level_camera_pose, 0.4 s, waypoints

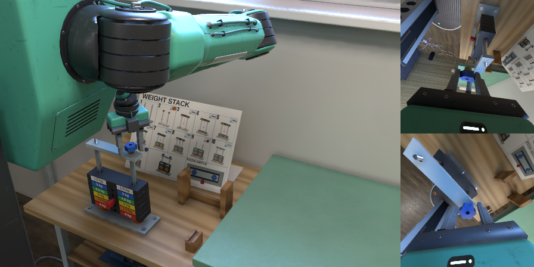R -210 641 1068, -1 100 0, 87 1 50, 48. L -385 590 1104, 55 77 -32, 50 0 87, 35. Base. Camera 920, -1 48 87, 100 1 0
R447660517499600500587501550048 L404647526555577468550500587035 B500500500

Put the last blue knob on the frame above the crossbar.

R447660517500600499581501559048 L404648526555577468550500587000
